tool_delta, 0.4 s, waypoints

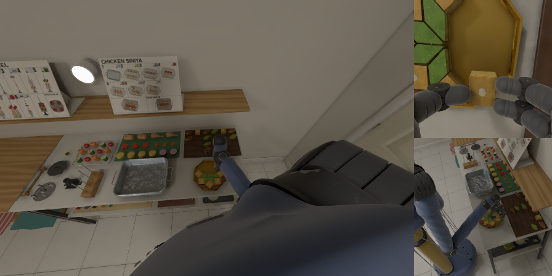R 69 881 465, 0 100 0, 0 0 100, 27, tips 0 -26 159, 15 24 160, -15 24 160. Base. Head -29 52. Camera 949, 0 78 62, 100 0 0

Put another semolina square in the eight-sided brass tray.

R500498506500500500485t500505498i500497499m500497499 B500500500 E501500
